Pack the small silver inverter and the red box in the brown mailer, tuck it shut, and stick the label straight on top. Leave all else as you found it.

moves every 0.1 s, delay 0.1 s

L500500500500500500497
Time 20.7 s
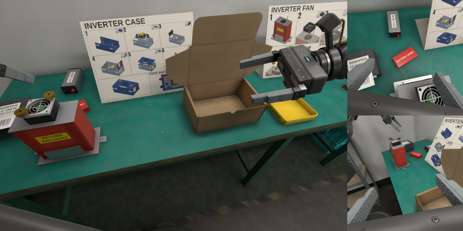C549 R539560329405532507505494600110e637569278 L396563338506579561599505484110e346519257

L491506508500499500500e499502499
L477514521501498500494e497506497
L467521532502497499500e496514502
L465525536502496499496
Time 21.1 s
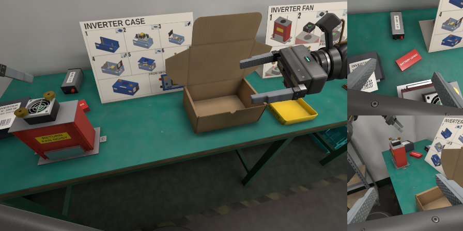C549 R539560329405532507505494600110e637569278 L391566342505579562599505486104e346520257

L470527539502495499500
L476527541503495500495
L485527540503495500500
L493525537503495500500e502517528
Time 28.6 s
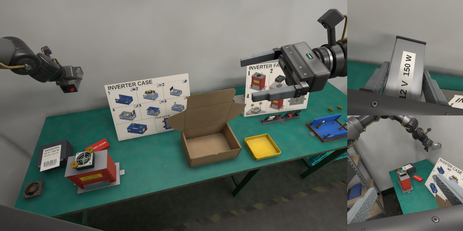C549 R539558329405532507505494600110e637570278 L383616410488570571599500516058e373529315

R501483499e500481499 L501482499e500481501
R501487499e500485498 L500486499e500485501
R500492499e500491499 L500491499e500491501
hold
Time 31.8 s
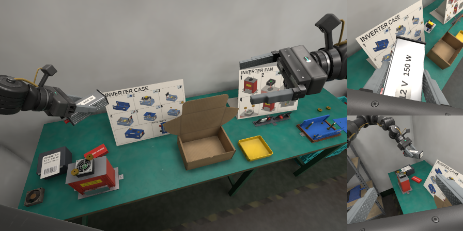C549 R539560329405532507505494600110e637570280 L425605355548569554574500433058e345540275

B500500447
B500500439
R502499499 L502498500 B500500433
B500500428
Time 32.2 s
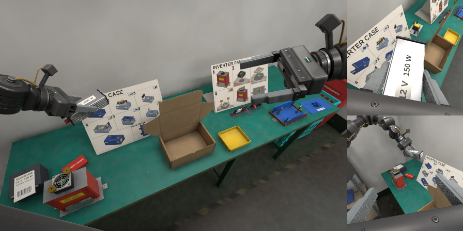C549 R539560328405532507505494600110e636570281 L425605355548569554574500433058e345539274

B500500424
B500500422
B500500421
B500500424
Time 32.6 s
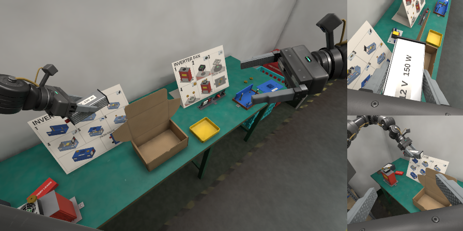C549 R540560328405532507505494600110e637569278 L425605355548569554574500433058e346539278

B500500427
B500500433
B500500440
B500500448
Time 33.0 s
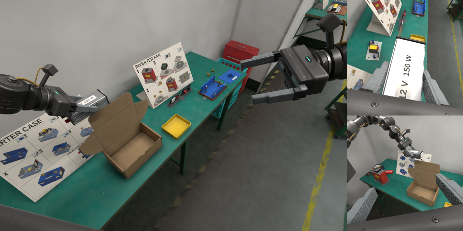C549 R540560328405532507505494600110e636569281 L425605355548569554574500433058e345539275

R499500499 B500500456
R499500499 L499499499 B500500467
B500500478
L498499499 B500500489
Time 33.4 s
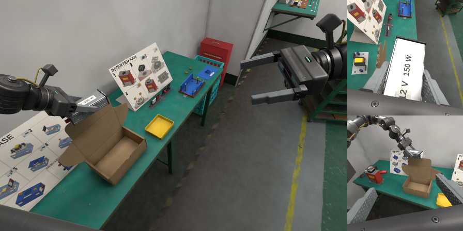C549 R540560328405532507505494600110e636570279 L425605355548569554574500433058e345539277

R498499500 L498499499 B505500499
B516500504
B530500507
B542500510
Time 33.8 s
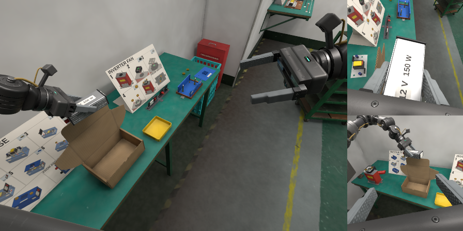C548 R540559329405532507505493600110e637570278 L425605356548569554574500433058e346540279

B552501512
R502503506 B558501513
B559501512
B556501512
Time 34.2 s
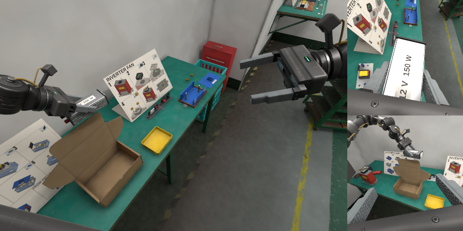C549 R539560328405532507505494600110e636569273 L424605355548569554574500433058e345540274

B551501511
B541500508
B529500505
B514500503
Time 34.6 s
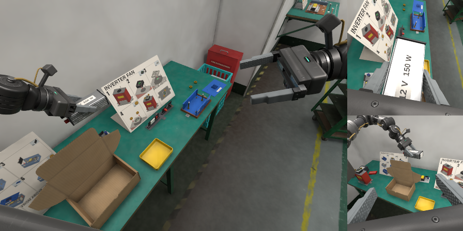C549 R539560328405532507505494600110e637569275 L425605355548569553574500433058e346540275

B503500504
B500500510
B499500521
L499499500 B499500531
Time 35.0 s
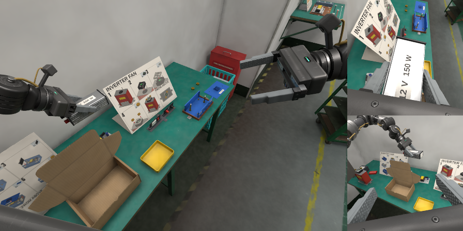C549 R539560329405532507505494600110e637570278 L424605355548569554574500433058e346540280

R498501504 L499501503 B500500539
B501500546
L499499499 B500500554
B500500561
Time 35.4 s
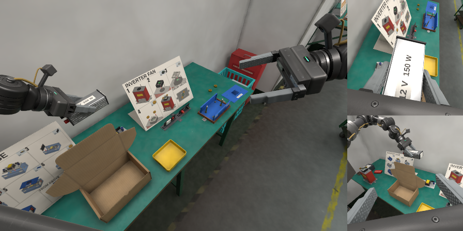C549 R539560328405532507505494600110e637569277 L424605355548569554574500433058e345540277

R499499497 B500500567
L499498499 B500500572
B499500576
B500500578
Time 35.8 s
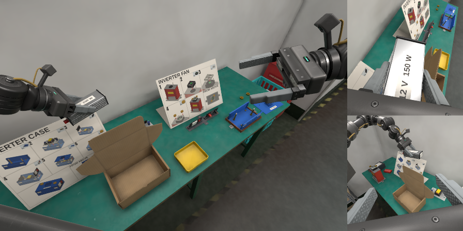C549 R539560329405532507505494600110e638570274 L424605355548569554574500433058e347541282

L500499499 B500500581
B500500581
R499499498 B500500579
B500500578
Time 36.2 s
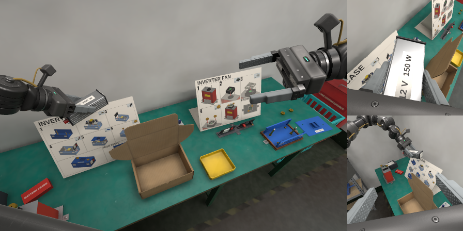C549 R539560329405532507505494600110e639570274 L424605355548569554574500433058e347541281

B500500576
B500500571
B500500566
B500500559
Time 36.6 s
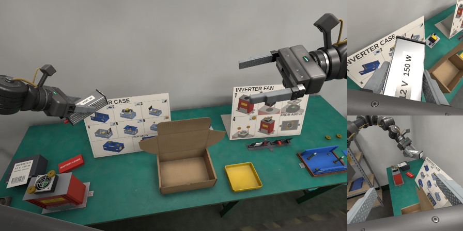C549 R539560329405532507505494600110e638569275 L424605355548569554574500433058e347541280

B500500552
R502500499 B500500545
R502500499 B500500536
L502499500 B500500528
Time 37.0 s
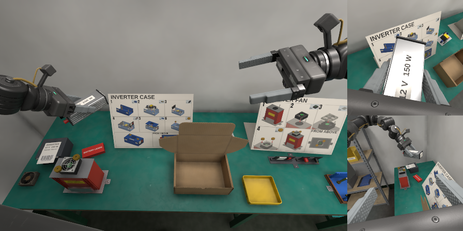C549 R539560329405532507505494600110e638569276 L424605355548569554574500433058e347541279

R502500499 L502499500 B500500518
B500500509
R503500499 L502498500
R502499499
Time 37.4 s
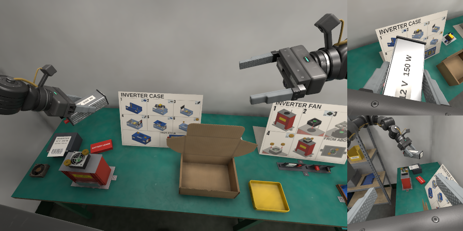C549 R539560329405532507505494600110e637570278 L424605355548569554574500433058e346541277

hold
hold
hold
R509515499500500498486 L503509485500506500500e498506494
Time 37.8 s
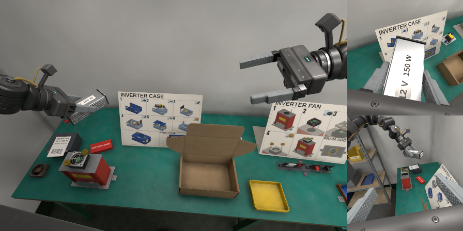C549 R539560329405532507505494600110e637569278 L424605355548569554574500433058e346540278

R519531500499500496500 L507519470500512500500e497499489
R526542499499501495473 L514525462500516500500
R529545499499501494500 L523528460500518500500
R531548500498501494481 L532530463500518500500
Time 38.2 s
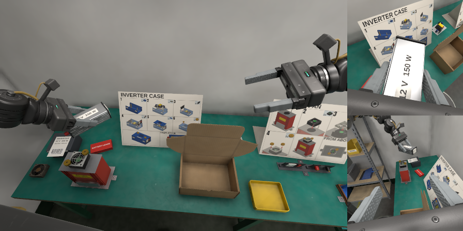C549 R547572329407537507506495600083e640572273 L428613344556570545562500422058e345541275

R529548501498500494500 L538529470500516499500e503587500
R528548501498500493486 L541527476500514499500e512595505
R528549500499501493500 L546525481500513500500e523587517
R530549500499501493487 L550524483500513500500e533572526
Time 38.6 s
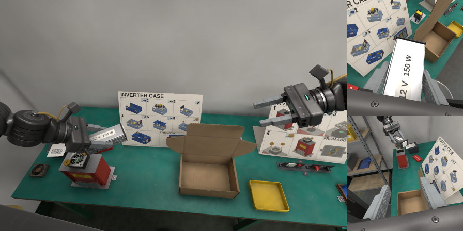C549 R559592329411545507506497600056e644574267 L444625332565569531543500410058e346570275

R533551499498501493500 L555522485500512500500
R533550500498501493495 L555521487500511500500
R532551500499501493500 L554521489500510500500
R530550500499501493500 L552521491500509500500
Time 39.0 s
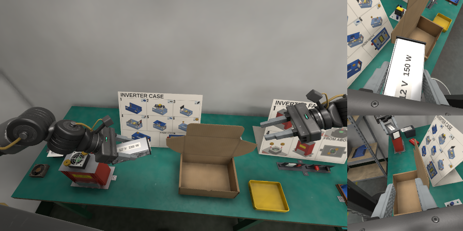C549 R570610329415552507507498600038e645576263 L463634327569569521529500404058e360597286

R530550500498501493500 L553521493500509500500
R530549500498500493500 L553520494500509500500
R531550500499500493500 L554520495500508500500
R528545500499501493500e497500505 L555520496500508500500
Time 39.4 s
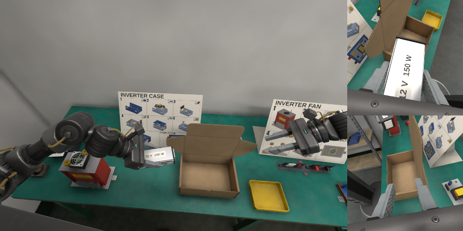C549 R584633329421560506507500600038e644578263 L487644323571569511515500401058e381614296

R517527499e500496503 L554520497500507500500
Re501497502 L552520497500507500500
L552521497500506500500
L552521498500506500500
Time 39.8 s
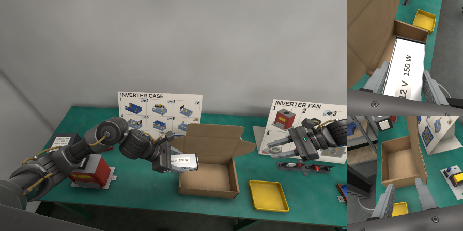C549 R590643329424564506508500600038e643578264 L510653322572570503504500400058e402624301

L552521499500506500500
L552522500500506500500
L551523501500505499500
L544521500500504499500
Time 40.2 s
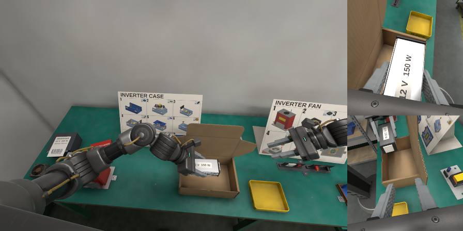C549 R590643329424564506508500600038e643578264 L532663321572570496495500400058e423628304

L525512500
L507502501501501500500
L498499501500500500500
hold
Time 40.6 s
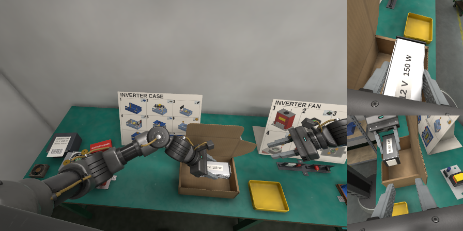C549 R589643329424564506508500600038e643578264 L541667321572570494492500400058e434629304

hold
hold
L500517503
L500535506e502508488
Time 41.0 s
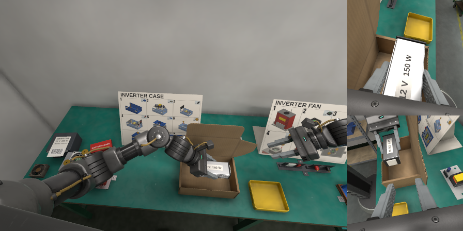C549 R589643329424564506508500600038e643578264 L541667322572569494492500400058e434629304

L499546507
L499544507
L498543506
L499540504501499500500e506500500
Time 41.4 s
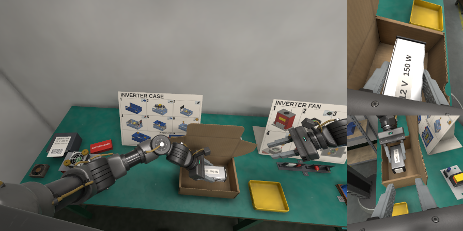C549 R590643329424564506508500600038e643578264 L541686325572569493491499400058e436631301

L499530502e504497505
L499521501e502495507
L498510501
L499503501500500500518
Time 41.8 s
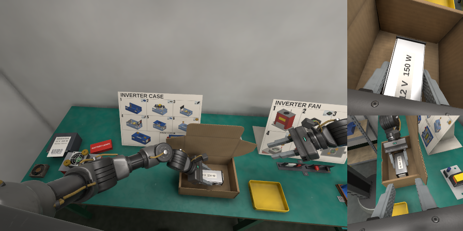C549 R590643329424564506508500600038e643578264 L541697325572569494492500400058e438631302

L499500500
hold
hold
hold
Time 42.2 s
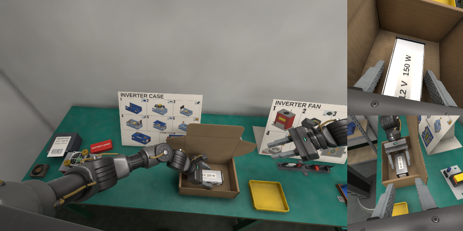C549 R590643329424564506508500600038e643578264 L541698325572569494492500400076e438630302

R500500500
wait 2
L498481500
L495461500
L493447499
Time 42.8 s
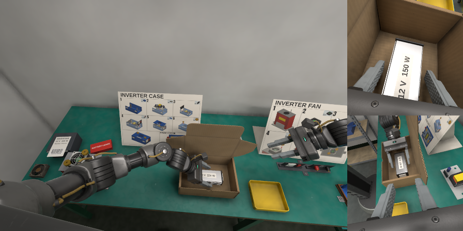C549 R590643329424564506508500600038e643578264 L540693326572569495492500400076e437630303

L491446496
L488444495
L484446493
L471459491499499501500e472491506
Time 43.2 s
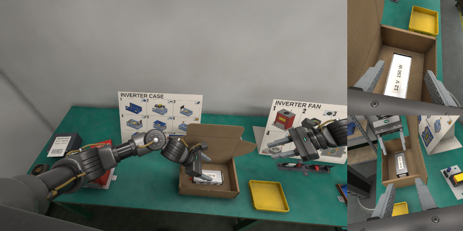C549 R590643329424564506508500600038e643578264 L536671324572569495493501400076e429626308

L457473490499497502503e462494499
L446486491499496503500e454493495
L442490495499496504500e450490494
L441494502499496504500
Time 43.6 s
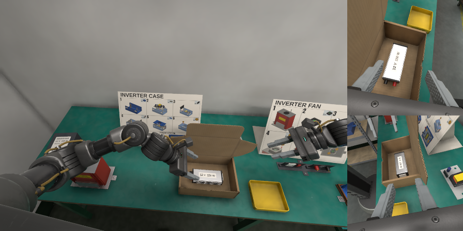C549 R590643329424564506508500600038e643578264 L518660321570572498497500400079e414623308

L442496509499496504500
L443497516499495504500
L444497521499495504500
L446498526499495504503
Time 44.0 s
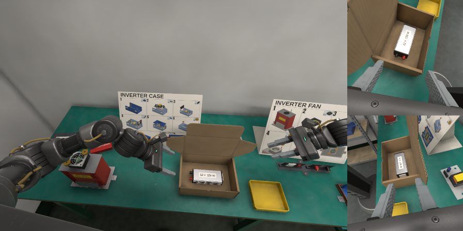C549 R590643329424564506508500600038e643578264 L495658326566575502504499400079e394616306

L448500530499496504500
L451502533499496504500
L452503534499495504500
L452503536500495504500
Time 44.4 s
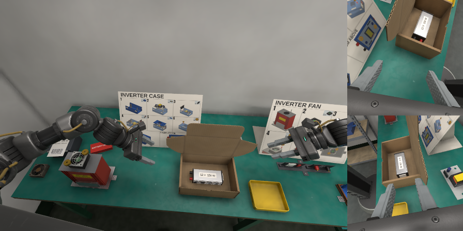C549 R590643329424564506508500600038e643578264 L474659338561579505510498401082e381607304

L453504536500495504500
L453506536500496503500
L452508536500496503500
L451509534500495504500
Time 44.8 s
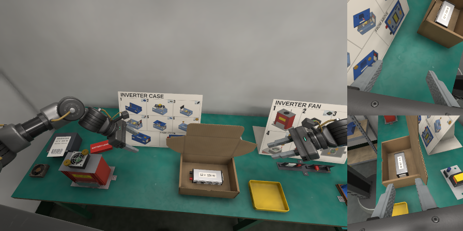C549 R590643329424564506508500600038e643578264 L455661353557582508517498401082e374599303

L451510531500495504503
L450512527499496504500
L448513523500496504500
L445514518500495504500
